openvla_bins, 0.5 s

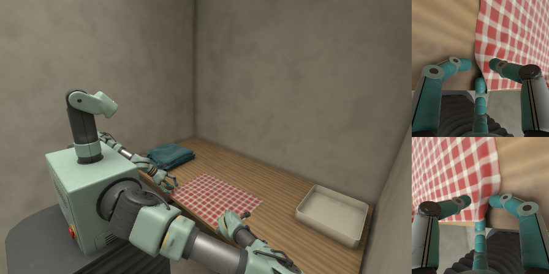R 98 412 897, 3 42 91, -5 91 -41, 32, tips 0 -25 147, 21 12 146, -21 12 146. L -197 305 1163, 67 65 36, 73 -67 -14, 31, tips 0 23 147, 20 -12 146, -20 -12 147. Base. Camera 1531, 2 -93 -36

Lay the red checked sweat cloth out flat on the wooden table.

128 129 124 128 126 128 74 128 127 128 130 129 128 126 129 128 124 128 126 128 130 129 75 128 130 128 131 127 128 126 127 128 128 128 128
